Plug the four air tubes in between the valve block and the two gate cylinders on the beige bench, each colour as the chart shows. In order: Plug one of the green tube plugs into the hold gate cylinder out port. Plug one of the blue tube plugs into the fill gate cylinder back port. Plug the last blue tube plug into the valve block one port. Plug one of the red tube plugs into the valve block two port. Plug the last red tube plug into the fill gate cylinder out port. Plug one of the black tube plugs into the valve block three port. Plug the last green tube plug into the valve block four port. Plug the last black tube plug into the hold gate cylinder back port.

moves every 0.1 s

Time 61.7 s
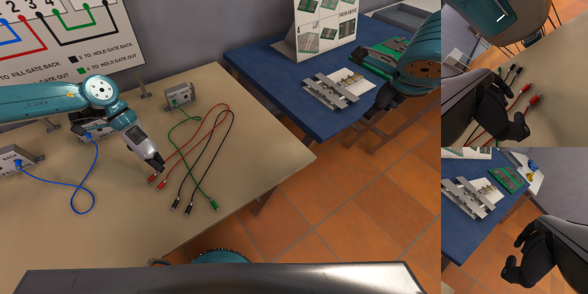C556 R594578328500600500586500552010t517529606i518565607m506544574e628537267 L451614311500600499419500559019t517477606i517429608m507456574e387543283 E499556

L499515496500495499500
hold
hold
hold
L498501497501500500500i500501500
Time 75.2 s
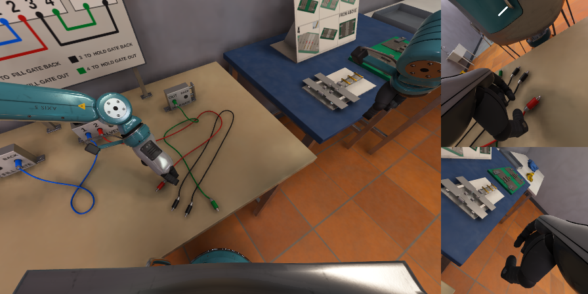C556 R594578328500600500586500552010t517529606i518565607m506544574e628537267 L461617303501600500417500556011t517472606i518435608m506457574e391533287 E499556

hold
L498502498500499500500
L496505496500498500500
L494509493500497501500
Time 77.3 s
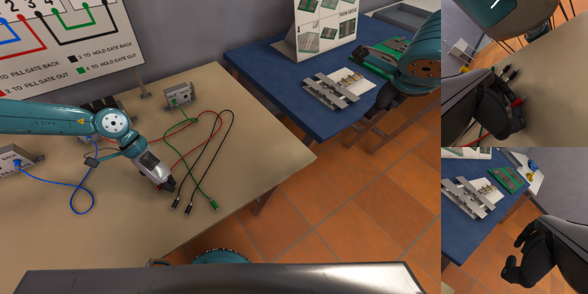C556 R594578328500600500586500552010t517529606i518565607m506544574e628537267 L458624300499600499414500551001t518466606i519443608m506457574e389537285 E499556

L499500500t502484490i503515490m501500497
L499490500501502500500t503483490i504516490m500500497
L497478500501506499500t503482490i504517490m500500497
L485469498501514500500m500500497
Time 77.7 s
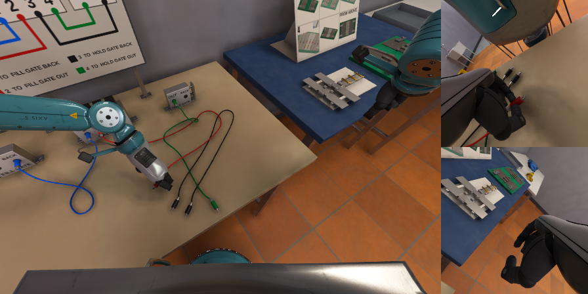C556 R594578328500600500586500552010t517529606i518565607m506544574e628537267 L457618300500600500418500557000t518464604i519444607m506457570e388535284 E499556

L471466495500523501500t502483491i504517489m500500497
L459471493500527501500m500500497
L452479492501528502500
L448486492502528503500m500500497
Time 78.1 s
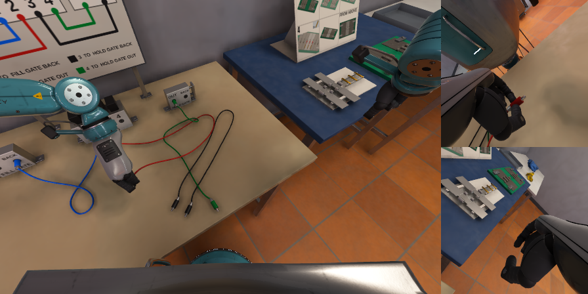C556 R594578328500600500586500552010t517529606i518565607m506544574e628537267 L439607297499600503445497584000t518464605i519444607m507457567e382530278 E499556

L447488491502528503500e487490481
L447489491502529503500e486493479
L448489491503529503500m500499498e484502475
L447490491504528503500
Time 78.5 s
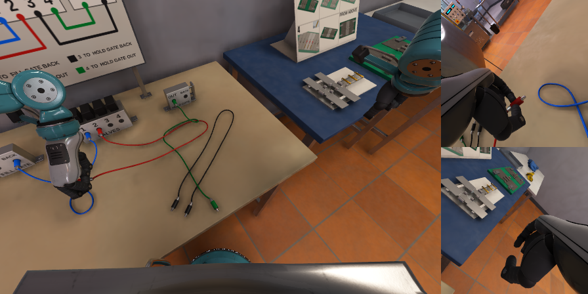C556 R594578327500600500586500552010t517529606i518565607m506544574e628537267 L417602293498600509484491598000t518464605i519444607m507456564e375528267 E499556

L446490490504528502500
L446491490504528502500
L446493491504528502500m500499499
L446497491504529501500
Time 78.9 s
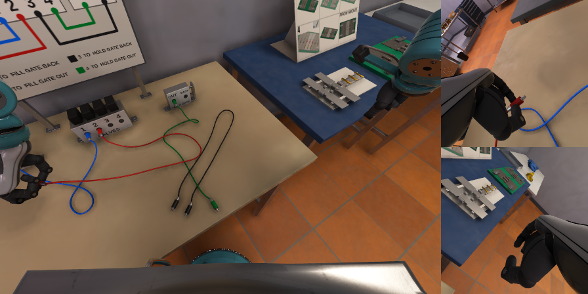C556 R594578328500600500586500552010t517529606i518565607m506544574e628537267 L394598290502599515524484596000t518464605i519444607m507455563e368531251 E499556

L445502491504529501500
L446508491503528501500
L447513491503528500500
L448519492502528500500
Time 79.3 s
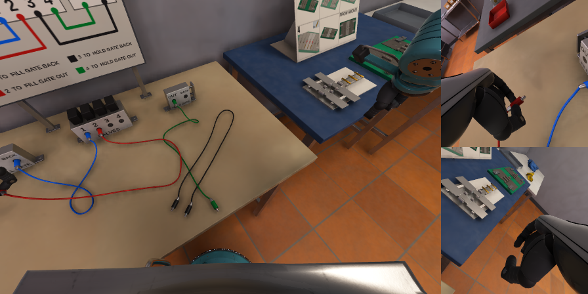C556 R594578328500600500586500552010t517529606i518565607m506544574e628537267 L372602286511598518560479577000t518464605i519444607m506455563e365538232 E499556

L451522492502527501500
L460520493501523501500
L471515495501517501500
L484508498501509501500
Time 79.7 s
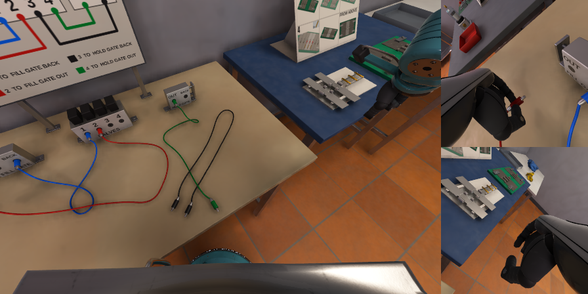C556 R594578328500600500586500552010t517529606i518565607m506544574e628537267 L357610284515598515580479556000t518464605i519444607m506455563e365541221 E499556

hold
hold
hold
L496501507t502483491i504518487
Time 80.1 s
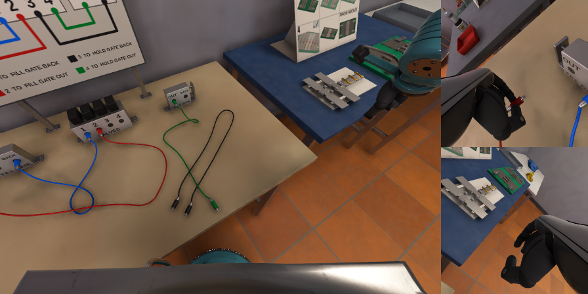C556 R594578328500600500586500552010t517529606i518565607m506544574e628537267 L357610284515598516581479555000t518464605i519444607m506455563e365541220 E499556

L491503515500501500500
L486506525500502500500
L483509529
L483511527500501501500
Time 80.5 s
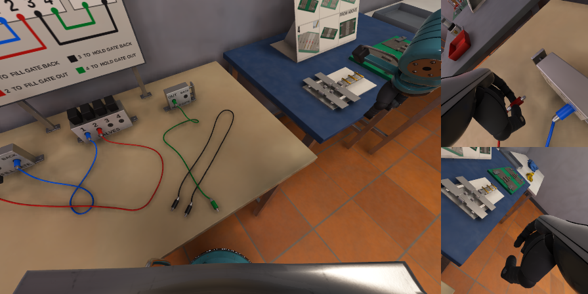C556 R594578328500600500586500552010t517529606i518565607m506544574e628537267 L351613294515598515582479554000t518464605i519444607m506455563e365539230 E499556

L486510523
L490507517
L493504512
L495502508
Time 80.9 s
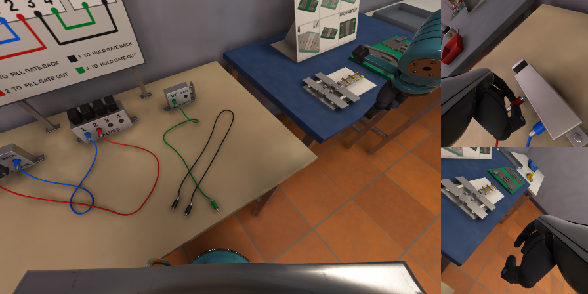C556 R594578328500600500586500552010t517529606i518565607m506544574e628537267 L346616301515598515582479554000t518464605i519444607m506455563e365537239 E499556

L496500506
L496500505
L497500505
L498499506500499499500
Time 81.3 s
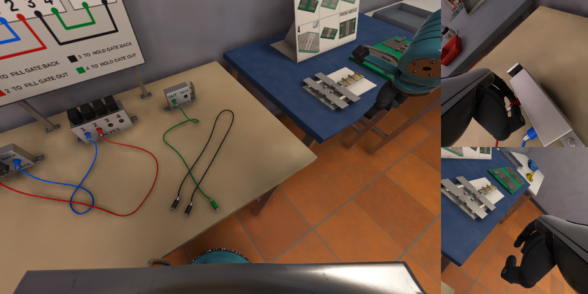C556 R594578328500600500586500552010t517529606i518565607m506544574e628537267 L345616303515598515582479554000t517464605i519444607m506455563e365537242 E499556

L499498507500497499500
L499498508500496499500
L499498509500496500500
L498498509500497500500t504484492
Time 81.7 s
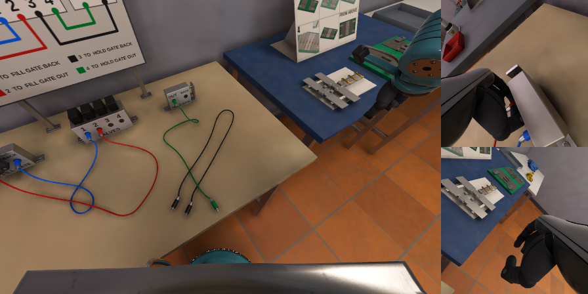C556 R594578328500600500586500552010t517529606i518565607m506544574e627537267 L345615305515598515578479559000t516463605i519443607m506455563e366536245 E499556

L498499509
L498499509
L498499508
L499500503501503500500
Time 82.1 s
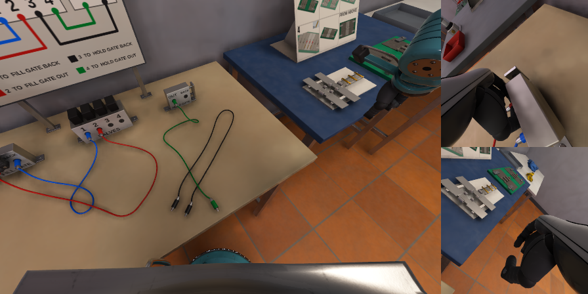C556 R594578328500600500586500552010t517529606i518565607m506544574e628537267 L344615305515598515578479559000t516463605i519444607m506455563e366536247 E499556

L501500500501505501500
L501500500500505501500
L501500501500502500500
hold
hold
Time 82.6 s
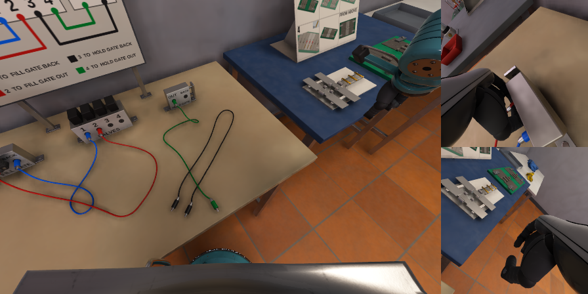C556 R594578328500600500586500552010t517529606i518565607m506544574e628537267 L344615305515598515580479556000t517464605i519444607m506455563e366536244 E499556

L501500499
L502500498
hold
hold
L500500500
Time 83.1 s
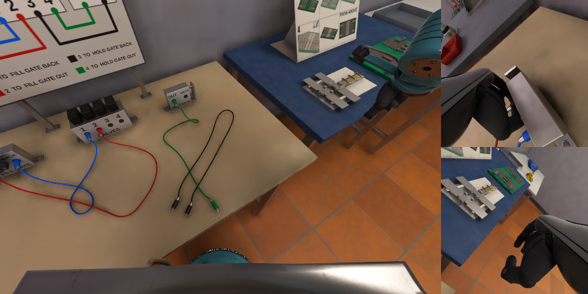C556 R594578328500600500586500552010t517529606i518565607m506544574e628537267 L345615304515598515581479555000t518464605i519444607m506455563e366536244 E499556

hold
hold
hold
L501500499t502486494i503516489
L502500498501500500500t501494498i501507496
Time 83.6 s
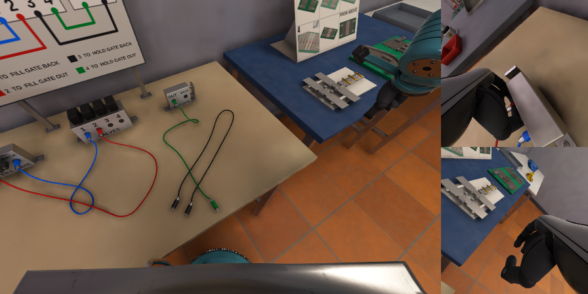C556 R594578328500600500586500552010t517529606i518565607m506544574e628537267 L345615304515598515581479555000t518464605i519444607m506455563e366536244 E499556

Lt500501500i500501500
Li500499500
Lt500502500i500498500
L501499498t500502500
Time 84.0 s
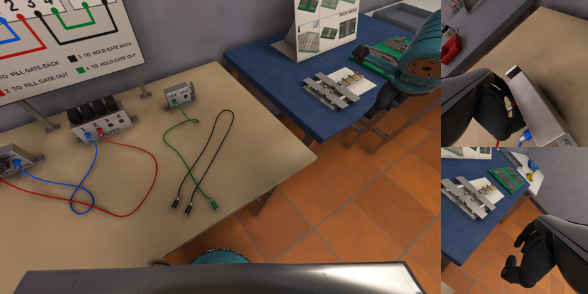C556 R594578328500600500586500552010t517529606i518565607m506544574e628537267 L345615304515598516581479555003t519466606i519441608m506455563e366537243 E499556

L502490496499500500500t499504500i499496499m500500501
L503479492499499500500t498511500i498488499m500501505
L508471485500493500500t499509502m500502507
L514469479500487500500t499506501i499493501m500502508
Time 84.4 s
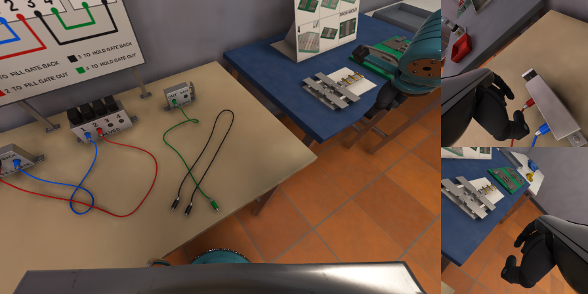C556 R594578328500600500586500552010t517529606i518565607m506544574e628537267 L347606299514598517577479561017t517476607i517431607m506456568e365537238 E499556

L522472479499483500500m500500506
L529478482498481500500m500500504
L535486487498480500500
L540492492498480500500m500500502
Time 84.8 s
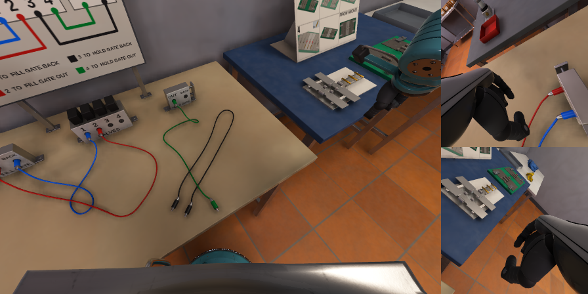C556 R594578328500600500586500552010t517529606i518565607m506544574e628537267 L360597293508598518557480580017t517476607i517430608m506457573e365537233 E499556

L543497497498481500500
L543500499498481500500
L543503500497480500500
L544504501497480500500
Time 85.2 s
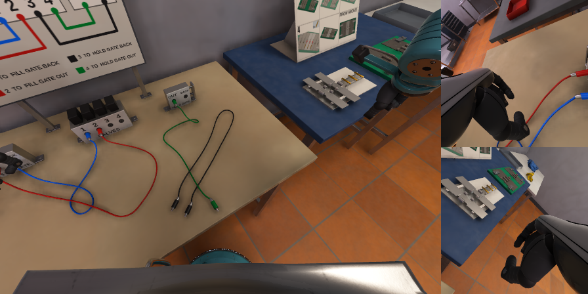C556 R594578328500600500586500552010t517529606i518565607m506544574e628537267 L378598292502598517533483593017t517476607i517430608m506456574e365535240 E499556

L544504503497481499500e504491527
L544504503497481499500e506492526
L543503502497480499500e507494526
L543505501497480499500
